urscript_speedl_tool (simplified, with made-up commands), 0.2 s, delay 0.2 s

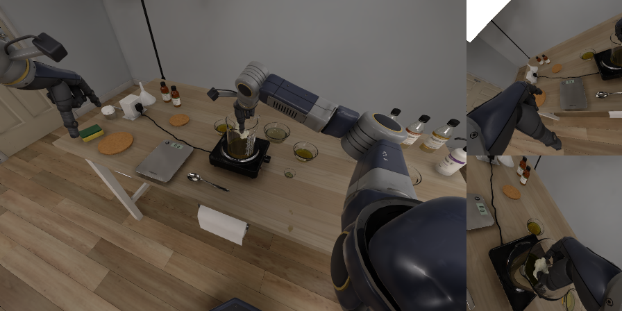R 27 426 550, 4 100 -9, -12 10 99, 10, tips 14 31 124, 15 68 125, 6 45 62, -10 43 56, -22 42 51. L -342 254 370, 1 100 1, 7 1 -100, 72, tips 15 12 123, 15 -106 124, 6 -44 74, -10 -40 66, -21 -39 60. Camera 631, 0 72 69, 100 0 0

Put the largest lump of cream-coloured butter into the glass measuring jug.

right: speedl(in_tool([0.002, -0.002, 0.015, 0.00, 0.00, 0.00]), a=5)
right: rq_move(220)
right: set_thumb([0.001, -0.023, 0.001])
right: set_index([0.000, 0.021, 0.001])
right: set_middle([0.000, 0.000, 0.000])
right: set_ring([0.000, 0.000, 0.000])
right: set_little([0.000, 0.000, 0.000])
left: speedl(in_tool([0.000, 0.000, 0.000, 0.00, 0.00, 0.00]), a=5)
left: rq_move(64)
left: set_thumb([0.000, 0.000, 0.000])
left: set_index([0.000, 0.000, 0.000])
left: set_middle([0.000, 0.000, 0.000])
left: set_ring([0.000, 0.000, 0.000])
left: set_little([0.000, 0.000, 0.000])
